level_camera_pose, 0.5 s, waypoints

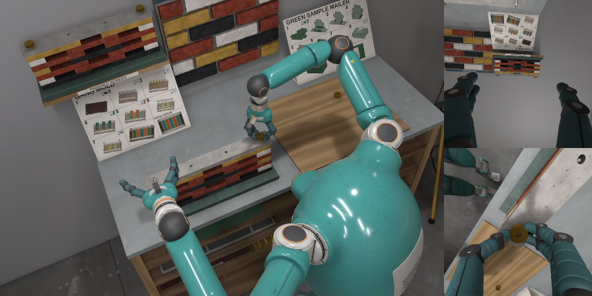R 18 1204 1079, 0 100 0, -90 0 43, 20, tips 0 -20 145, 12 17 146, -12 18 146. L -297 960 747, -40 24 88, -91 0 -41, 126, tips 0 75 145, 12 -74 147, -12 -74 147. Base. Camera 1421, -8 76 65, 99 10 0
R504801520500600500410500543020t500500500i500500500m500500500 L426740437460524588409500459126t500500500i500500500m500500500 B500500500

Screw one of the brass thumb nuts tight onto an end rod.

R504801520500600500504500600005t500532483i500475489m500476489 L426740437461525589409500459126
